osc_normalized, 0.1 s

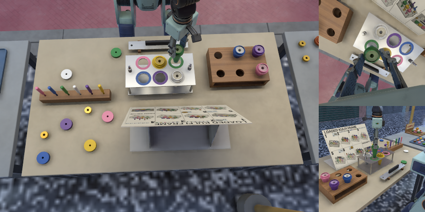R 400 113 206, 0 0 -100, 72 -70 0, 50. Base. Camera 907 18 1022, -32 2 -95, 4 100 1

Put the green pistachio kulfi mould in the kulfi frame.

[0.001, 0.001, -0.110, 0.000, 0.000, 0.000, 0.38, 0.000, 0.000, 0.000]
